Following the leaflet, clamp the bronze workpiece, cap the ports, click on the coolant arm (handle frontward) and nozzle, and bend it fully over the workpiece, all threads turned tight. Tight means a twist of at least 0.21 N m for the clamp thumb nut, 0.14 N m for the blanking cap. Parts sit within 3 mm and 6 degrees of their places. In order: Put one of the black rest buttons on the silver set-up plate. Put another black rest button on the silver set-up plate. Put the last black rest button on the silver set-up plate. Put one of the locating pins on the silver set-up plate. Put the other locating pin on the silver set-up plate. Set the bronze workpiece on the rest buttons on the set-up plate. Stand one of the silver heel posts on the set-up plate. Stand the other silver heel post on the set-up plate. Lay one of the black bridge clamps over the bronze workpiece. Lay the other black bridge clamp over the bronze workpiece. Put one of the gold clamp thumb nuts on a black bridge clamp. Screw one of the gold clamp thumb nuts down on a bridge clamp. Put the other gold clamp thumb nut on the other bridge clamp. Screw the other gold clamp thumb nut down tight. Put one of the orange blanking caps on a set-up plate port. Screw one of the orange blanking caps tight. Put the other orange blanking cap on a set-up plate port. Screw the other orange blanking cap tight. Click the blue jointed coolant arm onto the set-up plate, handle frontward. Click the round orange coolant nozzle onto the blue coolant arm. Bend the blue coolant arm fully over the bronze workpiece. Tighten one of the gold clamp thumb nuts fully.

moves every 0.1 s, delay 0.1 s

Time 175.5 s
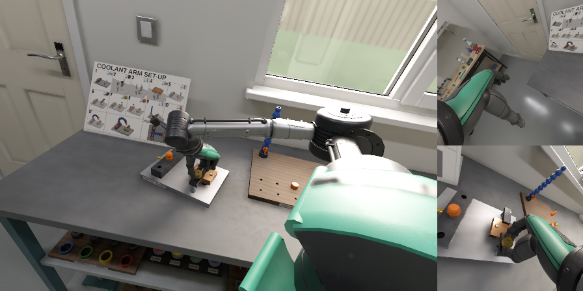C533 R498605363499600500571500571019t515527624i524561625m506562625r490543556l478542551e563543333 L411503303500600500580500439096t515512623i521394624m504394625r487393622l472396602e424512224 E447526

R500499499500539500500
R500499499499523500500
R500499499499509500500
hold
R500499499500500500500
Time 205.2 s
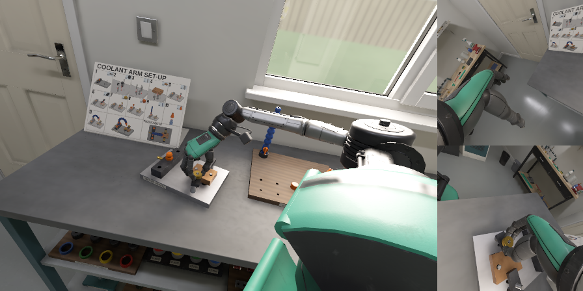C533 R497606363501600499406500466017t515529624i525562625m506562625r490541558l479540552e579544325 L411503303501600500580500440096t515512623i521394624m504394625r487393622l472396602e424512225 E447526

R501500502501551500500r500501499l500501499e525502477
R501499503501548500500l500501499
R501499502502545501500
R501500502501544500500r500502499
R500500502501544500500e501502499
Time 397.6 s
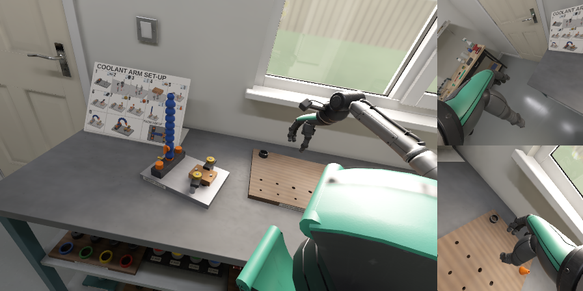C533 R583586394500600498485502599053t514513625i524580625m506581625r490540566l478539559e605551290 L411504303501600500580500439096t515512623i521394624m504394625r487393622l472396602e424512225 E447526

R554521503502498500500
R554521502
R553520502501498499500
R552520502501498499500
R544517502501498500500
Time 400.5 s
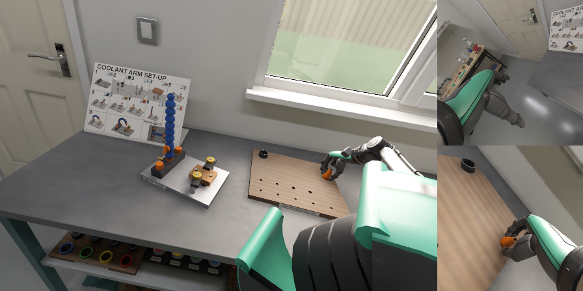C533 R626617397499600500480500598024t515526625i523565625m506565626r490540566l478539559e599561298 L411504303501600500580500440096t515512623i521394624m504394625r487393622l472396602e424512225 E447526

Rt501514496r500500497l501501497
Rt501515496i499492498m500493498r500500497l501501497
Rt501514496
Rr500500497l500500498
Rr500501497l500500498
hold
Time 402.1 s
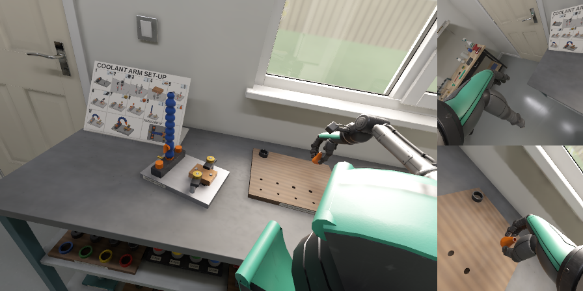C533 R604597395500600500489500599021t515528624i524564625m506565625r490542556l478542551e605554287 L411503303501600500580500439096t515512623i521394624m504394625r487393622l472396602e424512225 E447526

R448474497500506501500
R448474497500506501500e498492509
R447474497500506500500e496493514
R447473497500506500500e494493518
R447474497499505501500
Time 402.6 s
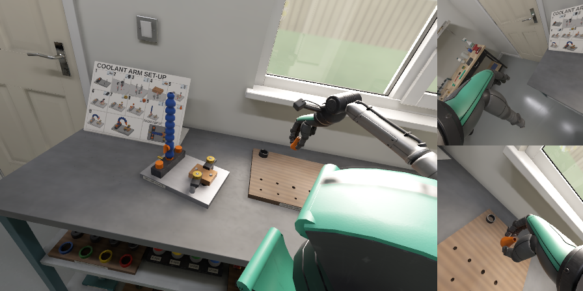C533 R577584393500600501499499600021t515528624i524564625m506565625r490542556l478542551e605549290 L411503303501600500580500439096t515512623i521394624m504394625r487393622l472396602e424512225 E447526

R448474497499505501500
R448474498500506500500
R447474498500506500500
R447474497500506500500
R447474497500506500500
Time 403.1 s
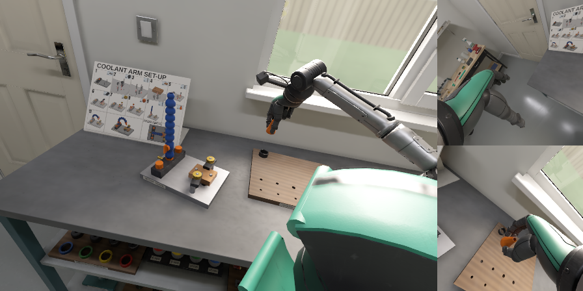C533 R551571392500600501510499600021t515528624i524564625m506565625r490542556l478542551e600544302 L411503303500600500580500440096t515512623i521394624m504394625r487393622l472396602e424512225 E447526

R448474497500506500500
R447474497499505501500
R448474496499505500500
R448474496500506500500
R447474497500506500500
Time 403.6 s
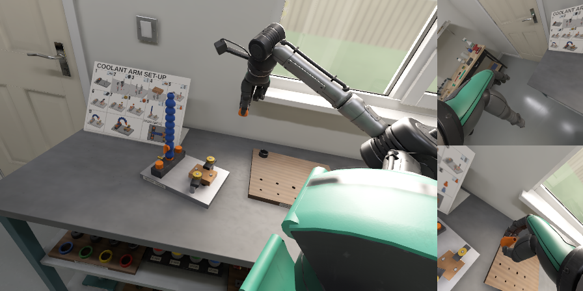C533 R525558390500600500520500598021t515528624i524564625m506565625r490542556l478542551e585540320 L411503303500600500580500440096t515512623i521394624m504394625r487393622l472396602e424512225 E447526

R447473497500506500500
R447473497500506500500e448490527
R448474496500506500500e447486521
R448475496500506500500e448480515
R449476496500505500500e450472508 Le500500500
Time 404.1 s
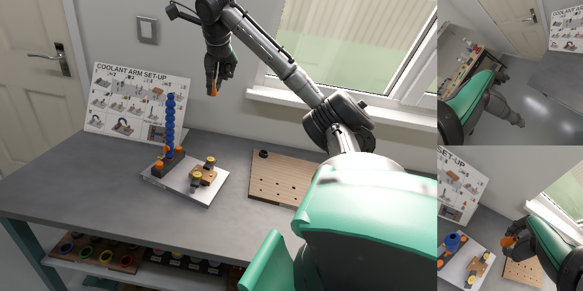C533 R498544389500600500530500595021t515528624i524564625m506565625r490542556l478542551e559536334 L411503303500600500580500440096t515512623i521394624m504394625r487393622l472396602e424512225 E447526

R451477497501505500500e454468502
R453481497501505500500e455470498
R461490497501504500500
R476502498500503500500
R489509499
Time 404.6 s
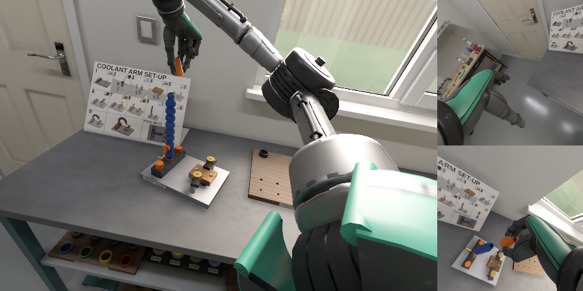C533 R474534387500600500539500592021t515528624i524564625m506565625r490542556l478542551e536523336 L411503303501600500580500440096t515512623i521394624m504394625r487393622l472396602e424512225 E447526

hold
R499502500501500501500
hold
hold
hold
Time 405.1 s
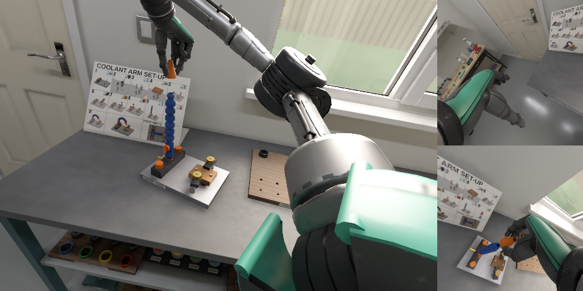C533 R471537387500600501540499592021t515528624i524564625m506565625r490542556l478542551e534523336 L411503303501600500580500439096t515512623i521394624m504394625r487393622l472396602e424512225 E447526

hold
hold
R503504501498500501500t502520494i499489497m500491497
R504509502497500503500t502522493m500490496
R504515502497500503500i498488496m500489496
R502518501t502523493r499501500
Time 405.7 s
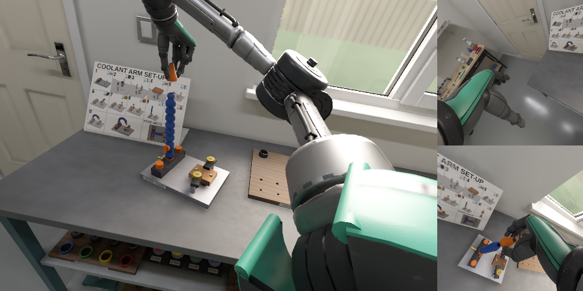C533 R472539388497600498540503592020t515529624i524563625m506564625r490542556l478542551e535524336 L411503303501600500580500440096t515512623i521394624m504394625r487393622l472396602e424512225 E447526

R501517500499500501500
R500515499m499488495
R500512499
R500510500
R500508500
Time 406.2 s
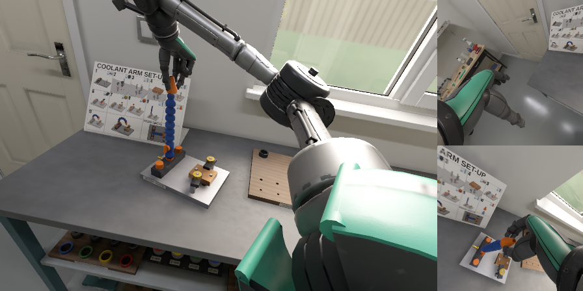C533 R472547388496600497540504591019t515529624i524563625m506564625r490543556l478542551e538528337 L411503303501600500580500440096t515512623i521394624m504394625r487393622l472396602e424512225 E447526

R500506500
hold
R500501500
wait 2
R500503499
R500506499
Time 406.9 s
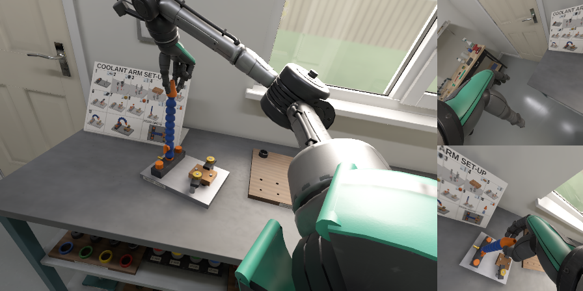C533 R472549388496600497540505591019t515529624i524563625m506564625r490543556l478542551e538529337 L411503303501600500580500440096t515512623i521394624m504394625r487393622l472396602e424512225 E447526

R500508500
R500510500
R500512500
R499513501
R499515502
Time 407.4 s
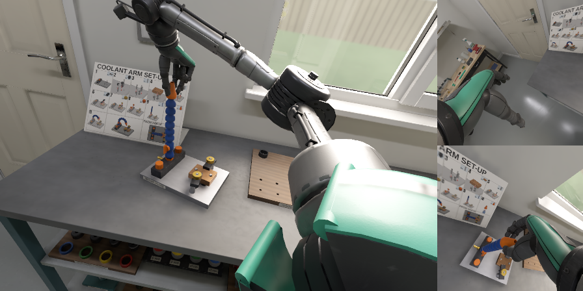C533 R472551388495600498540504592019t515529624i524563625m506564625r490543556l478542551e539530338 L411503303500600500580500440096t515512623i521394624m504394625r487393622l472396602e424512225 E447526

R500515502
R500515501
hold
hold
R500515503
